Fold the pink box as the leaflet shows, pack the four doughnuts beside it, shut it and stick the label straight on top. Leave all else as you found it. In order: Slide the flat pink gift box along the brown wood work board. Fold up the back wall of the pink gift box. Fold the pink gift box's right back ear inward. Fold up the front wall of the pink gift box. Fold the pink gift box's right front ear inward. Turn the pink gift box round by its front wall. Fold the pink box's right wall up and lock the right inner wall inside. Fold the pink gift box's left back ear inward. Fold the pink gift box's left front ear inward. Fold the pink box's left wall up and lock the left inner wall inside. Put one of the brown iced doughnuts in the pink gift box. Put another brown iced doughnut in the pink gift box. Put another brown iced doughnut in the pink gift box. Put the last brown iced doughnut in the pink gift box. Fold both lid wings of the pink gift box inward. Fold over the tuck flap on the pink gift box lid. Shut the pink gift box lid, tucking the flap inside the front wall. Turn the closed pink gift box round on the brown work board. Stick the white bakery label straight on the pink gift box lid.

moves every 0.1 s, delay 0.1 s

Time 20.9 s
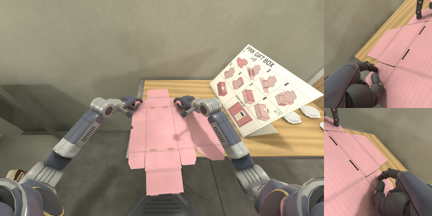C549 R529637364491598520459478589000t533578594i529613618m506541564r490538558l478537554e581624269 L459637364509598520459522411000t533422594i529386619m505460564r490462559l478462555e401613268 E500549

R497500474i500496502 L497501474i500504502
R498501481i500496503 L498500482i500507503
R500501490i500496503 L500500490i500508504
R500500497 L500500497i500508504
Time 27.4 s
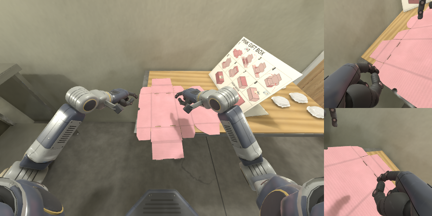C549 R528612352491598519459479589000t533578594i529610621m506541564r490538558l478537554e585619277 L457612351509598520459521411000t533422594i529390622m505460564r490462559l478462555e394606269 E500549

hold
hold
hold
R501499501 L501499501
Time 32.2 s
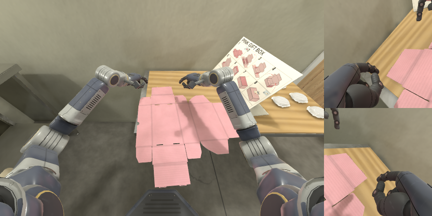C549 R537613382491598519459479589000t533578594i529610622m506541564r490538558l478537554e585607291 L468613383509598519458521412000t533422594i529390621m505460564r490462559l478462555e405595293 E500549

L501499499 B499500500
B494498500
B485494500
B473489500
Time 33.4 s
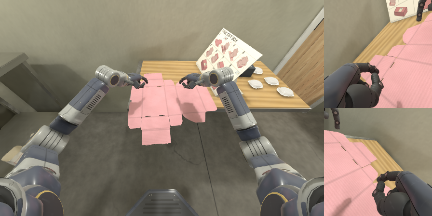C549 R537613382491598519459479589000t533578594i529610622m506541564r490538558l478537554e584607294 L468613383509598519458521412000t533422594i529390621m505460564r490462559l478462555e404595297 E500549

B451481499
B459484499
B469488499
B480492500
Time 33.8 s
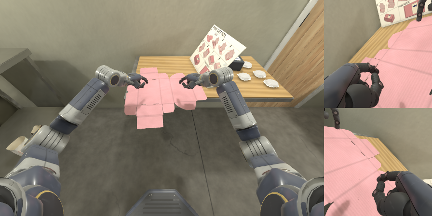C549 R536613383491598519459479589000t533578594i529610622m506541564r490538558l478537554e584607294 L468612383509598519458521412000t533422594i529390621m505460564r490462559l478462555e404595296 E500549

B491496500
R499500501
hold
hold
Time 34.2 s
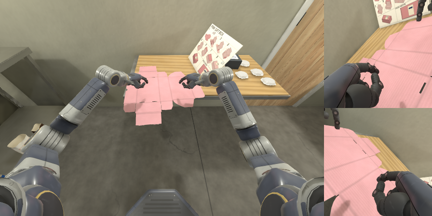C549 R537613383491598519459479589000t533578594i529610622m506541564r490538558l478537554e585607291 L468613383509598519458521412000t533422594i529390621m505460564r490462559l478462555e405595294 E500549

hold
hold
hold
hold
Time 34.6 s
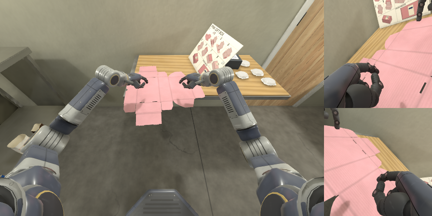C549 R537613382491598519459479589000t533578594i529610622m506541564r490538558l478537554e585607291 L468612383509598519458521412000t533422594i529390621m505460564r490462559l478462555e405595294 E500549

R500505489506499504500 L486501496500508500500
R501510478513498507500 L472503494500516500500
R501512468516497509500 L466511497501518499500
R500512462516497509500 L471522504501518499500
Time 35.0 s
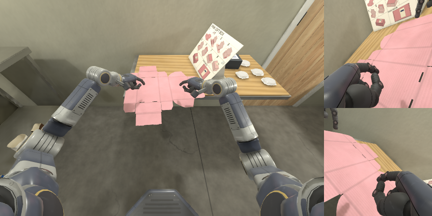C549 R537616377484594531459465585000t533578594i529610622m506541564r490538558l478537554e585615282 L461614381512598518446521419000t533422594i529390621m505460564r490462559l478462555e402595290 E500549

R500513461515497509500 L488531517500519500500
R500514462515497509500 L506534528500519500500
R500515463515497509500 L511528529501519500500
R499516464515497509500 L507520523501517500500
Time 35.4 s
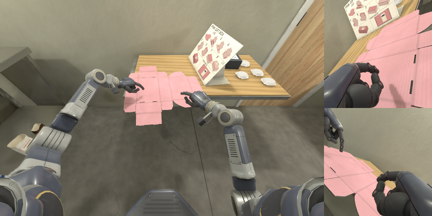C549 R536621361470581551462441572000t533578594i529610622m506541564r490538558l478537554e573631254 L458627390517598513426522437000t533422594i529390621m505460564r490462559l478462555e406596294 E500549

R498521467515497509500 L503510512501511500500
R496529472515497509500 L501503503
R493538484515496508500
R492545496516496508500
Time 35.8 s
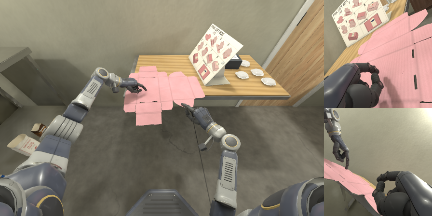C549 R535630349459562566470422554000t533578594i529610622m506541564r490538558l478537554e542634234 L459631395519597511418523448000t533422594i529390621m505460564r490462559l478462555e415592302 E500549

R493548506516497509500
R493546511515497509500
R494536511514497508500
R496526508513498508500
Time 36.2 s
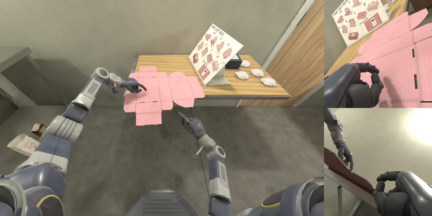C549 R530649353448540576479408533000t533578594i529610622m506541564r490538558l478537554e545634235 L459631395519597512418522447000t533422594i529390621m505460564r490462559l478462555e415592302 E500549

R499517506509499506500
R502507504504501502500
hold
R500499499
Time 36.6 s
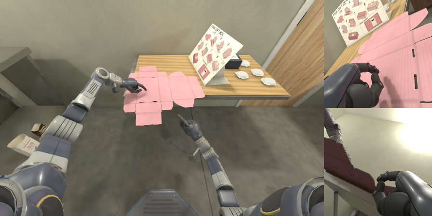C549 R530655355445528579484404523000t533578594i529610622m506541564r490538558l478537554e560635242 L459631395519597512418522447000t533422594i529390621m505460564r490462559l478462555e415592302 E500549

hold
R497500508e516498511 L500504499
R491499525e528494530 L501514499
R487499536e521492543 L501519499
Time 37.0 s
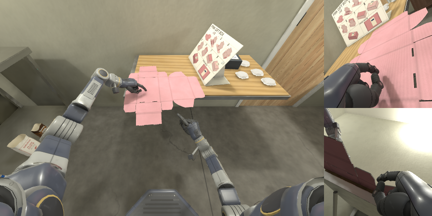C549 R529655358446528579484404523000t533578594i529610622m506541564r490538558l478537554e563634244 L459633395519597512418522447000t533422594i529390621m505460564r490462559l478462555e415592302 E500549

R485498538e502493545 L500517499
R485498537501500500500e489493543 L500512499
R485498538e483491545 L500509498500500501500
R487495535499499499500e484490538
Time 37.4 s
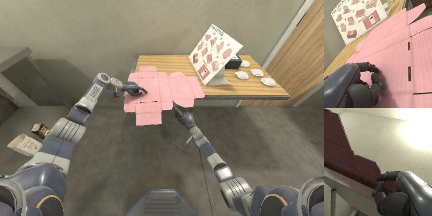C549 R523654375445527579484404522000t533578594i529610622m506541564r490538558l478537554e566631263 L459638395521597513418524448000t533422594i530387620m505460564r490462559l478462555e417594302 E500549

R495483519495496497500e496497509 Li499504502
R503472504492493494500e507504487 Li498504502
R505467500491492493500e511504486 Li498505502
R501467502491492493500i500502499e513499497 Li498506503
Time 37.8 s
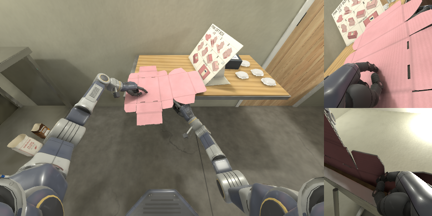C549 R521647382442537572476407529000t533578594i529606623m506541564r490538558l478537554e564629269 L459638395522597513419525448000t533422594i530385619m505460564r490462559l478462555e417595301 E500549

R494470505491492493500i500506497e516493507
R488474509492492492500e518489517
R483478513492492492500i501509496e518484526 Li500510504
R479482515492492492500i501508497 Li500513505
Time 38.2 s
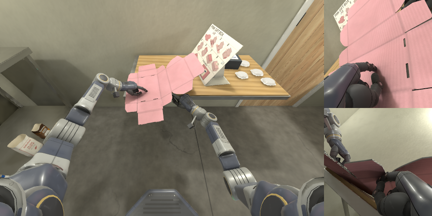C549 R518636385439552560462415536000t533578594i527604623m506541564r490538558l478537554e570627271 L459637396522596514419526448000t533422594i528382618m505460564r490462559l478462555e416595302 E500549

R476486515492491491500i502510496
R474490513492491491500i503512496 Li500516506
R475495509492491490500i504513496 Li500516506
R476499505493491490500i504515495 Li500514505
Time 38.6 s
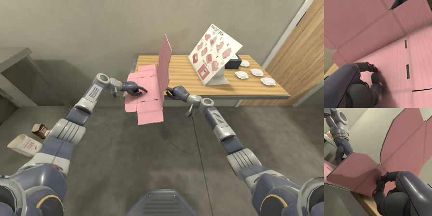C549 R510631391440566546448425540000t533578594i526603623m506541564r490538558l478537554e575618284 L459638395522597514419526447000t533422594i528387620m505460564r490462559l478462555e416595301 E500549

R480502502494491490500i504513495 Li500513504
R484505500494491490500i504509496
R487507500493492489500 Li501513504
R490508500494493490500i504503498
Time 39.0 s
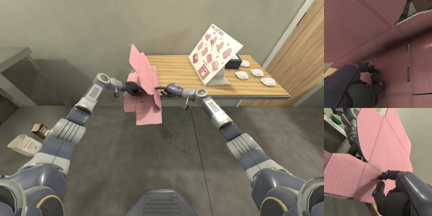C549 R503633392446578532433437539000t533578594i529617618m506541564r490538558l478537554e576609294 L459638395522597514419526447000t533422594i528389621m505460564r490462559l478462555e416595301 E500549

R493505500497495494500i503501499 Li501513504
Ri502497501
R498502498i501496502 Li500514504
Ri501495502
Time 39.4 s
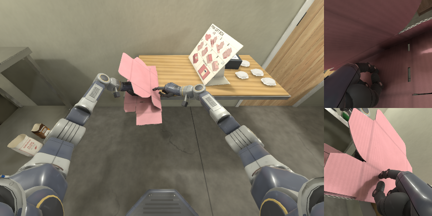C549 R502634392450582526427443538000t533578594i530618618m506541564r490538558l478537554e574604299 L459638395522597514419526447000t533422594i529389621m505460564r490462559l478462555e416595301 E500549

Ri501494503
Ri501493503
Ri501493503
Ri501492503 Li500514505
Ri501494502
Ri501494503
Ri500494503 Li501513504
Ri500493503 Li501512504
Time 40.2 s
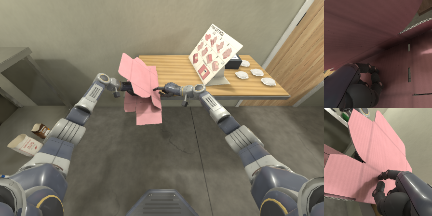C549 R502633392449582527427443538000t533578594i530615619m506541564r490538558l478537554e574604299 L459637396522597514419526447000t533422594i529390622m505460564r490462559l478462555e416595301 E500549

Ri500491503
Ri500491503
Ri500490503
Ri500490503
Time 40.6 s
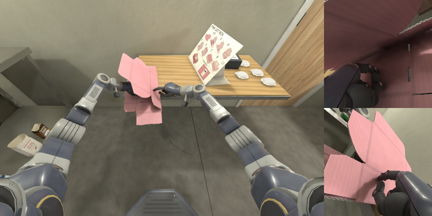C549 R501633392449582527427443538000t533578594i529611621m506541564r490538558l478537554e574604299 L459638396522597514419526447000t533422594i529389622m505460564r490462559l478462555e417595301 E500549

Li500513503
Ri500491503
hold
Ri500492503 Li500514503
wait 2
Ri500494502 Li500515504
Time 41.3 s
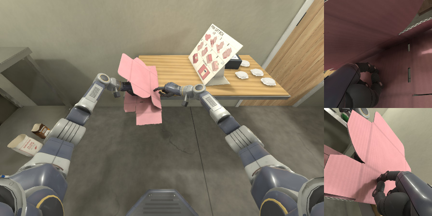C549 R501633392449582527427443538000t533578594i529609622m506541564r490538558l478537554e574604299 L459638396522597514419525447000t533422594i529390621m505460564r490462559l478462555e417595301 E500549

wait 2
Li500515504
hold
Ri500495502 Li500516504
hold
Li501516505
hold
Ri500496501
Li500514504
hold
R501503496499502498500
R509497488498508497500e523504487
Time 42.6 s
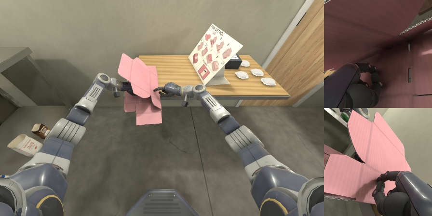C549 R502633392449582527427443538000t533578594i529609622m506541564r490538558l478537554e574604299 L459637396522597514419526447000t533422594i529391622m505460564r490462559l478462555e416595301 E500549

R516491478498514497500e538505476
R521491468499517498500i501499500e544506466
R521495460500517500500e542505462
R517500460500516501500i501501499e534504463
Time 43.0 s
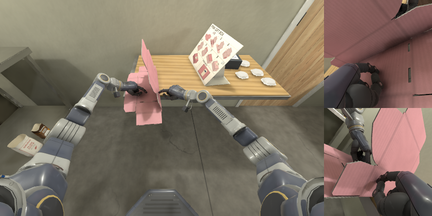C549 R510631382459584535435446554000t533578594i529606623m506541564r490538558l478537554e589606289 L459637396522597514419526447000t533422594i529391622m505460564r490462559l478462555e416595301 E500549

R513503462499514501500i501502499e518513462
R507504463498513500500 Li500513504
R498505462497513498500i500503499
R490506465496513496500i499501500
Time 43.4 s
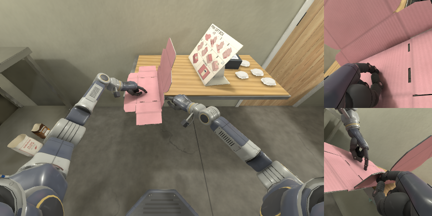C549 R515632365466584543449446567000t533578594i529607622m506541564r490538558l478537554e596614270 L459637396522597514419526447000t533422594i529390622m505460564r490462559l478462555e416595301 E500549

R477506478497515497500i499501500
R464507492498516498500i500501500
R461505503498516499500i501502499
R466501512498516499500i502503499 Li501514504
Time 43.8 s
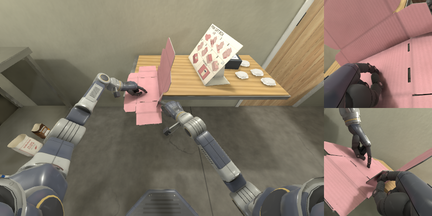C549 R504634358478586546464449578000t533578594i528608622m506541564r490538558l478537554e574630258 L459637396522597514419525447000t533422594i529390621m505460564r490462559l478462555e417595302 E500549

R474497520499516499500
R481496524500516500500
R489497525501516500500i500502499
R495500524501515500500e485487529
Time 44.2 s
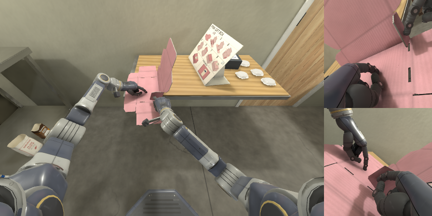C549 R494632367490587549483450585000t533578594i529609621m506541564r490538558l478537554e564628272 L459637396522597514419526447000t533422594i529390621m505460564r490462559l478462555e417595302 E500549

R499502520500514500500e487488523
R502503515500513500500i500502500e487491518 Li500514504
R502502509500509500500
hold
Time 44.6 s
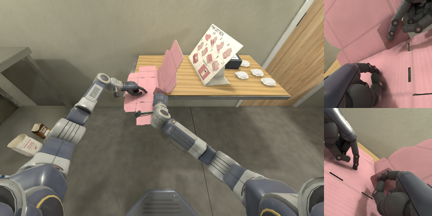C549 R494633375501587550500450587000t533578594i529611621m506541564r490538558l478537554e558623283 L459637396522597514419526447000t533422594i529390621m505460564r490462559l478462555e417595301 E500549

R501500500500501500500i500501500
Ri499500500
Li499515503
hold
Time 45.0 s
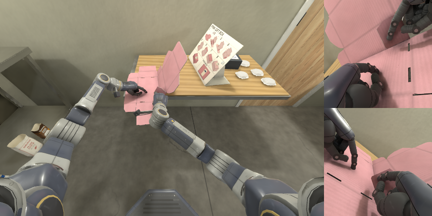C549 R494633375501587550502450587000t533578594i529612621m506541564r490538558l478537554e557623284 L459637396522597514419526447000t533422594i529390621m505460564r490462559l478462555e417595301 E500549

Ri500499500
hold
Ri500499500
Ri500499500 Li500514504
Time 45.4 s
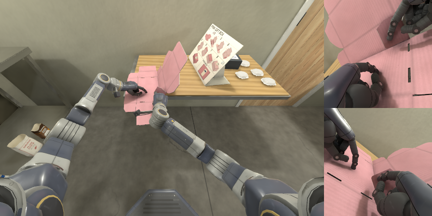C549 R494633375501587550502450587000t533578594i529611621m506541564r490538558l478537554e557623284 L459637396522597514419525447000t533422594i529390621m505460564r490462559l478462555e417595301 E500549

hold
R500499499i499499500
R496493488499499500500 Li500515505
R492484474497498501500i499499501
R494479471495498500500i499499501 L499493497i499516505
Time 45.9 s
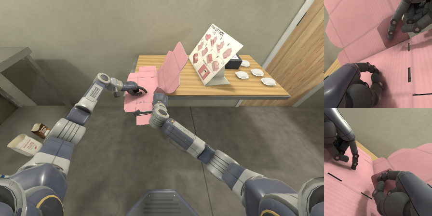C549 R494632373501587550501450587000t533578594i529610621m506541564r490538558l478537554e557623283 L459638396522597513419525447000t533422594i529390621m505460564r490462559l478462555e417595301 E500549

R499479476495498500500 L500476497
R503480479495498500500i501500500 L500462498i499512503e490482504
R504482480495498500500 L501456498i500495499e490479505
R503487486 L501469498i500490497
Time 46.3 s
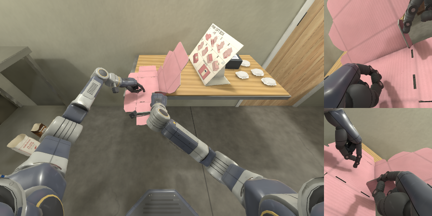C549 R492623362499590543499457590000t533578594i528609622m506541564r490538558l478537554e556623282 L459629395520597512418523447000t533422594i528405626m505460564r490462559l478462555e414591301 E500549

R502495494499499499500 L501487499i500490497
Li501491497
hold
hold
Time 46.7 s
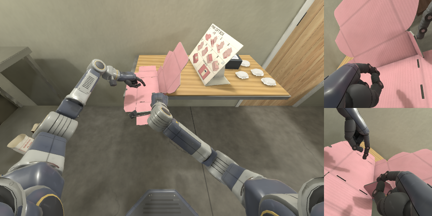C549 R493620358499591541497459591000t533578594i529609622m506541564r490538558l478537554e556623283 L459621395519597512418522447000t533422594i528394623m505460564r490462559l478462555e413587303 E500549

R500499499
R499497504499500500500 L496500495502499498500
R497491514495499500500 L487502488507496494500
R494485526491497499500 L476503481510493491500
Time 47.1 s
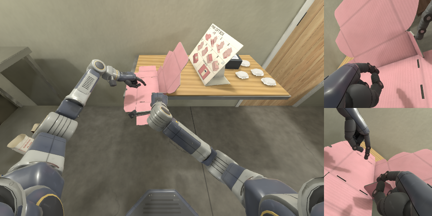C549 R493620359499592540497460592000t533578594i529609622m506541564r490538558l478537554e556622284 L458621394520597513418524447000t533422594i529391622m505460564r490462559l478462555e412589302 E500549

R489482536490497499500 L466501475512492490500
R488486542490497500500e486463536 L462500471512493489500
R489498542490497500500 L464500466512493489500
R492513539490497500500 L469502462512493490500
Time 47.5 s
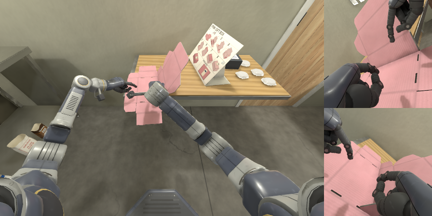C549 R489615373499597526492474596000t533578594i529609622m506541564r490538558l478537554e551610298 L446622385531590532429544445000t533422594i529391622m505460564r490462559l478462555e403605282 E500549

R494526533491496500500 L476505457511493490500e512538445
R497530527491496499500 L482506453511493490500e523537445
R499525520491497499500 L488507451511494490500e538535448
R500516513492498500500 L492508450512494489500e550531454
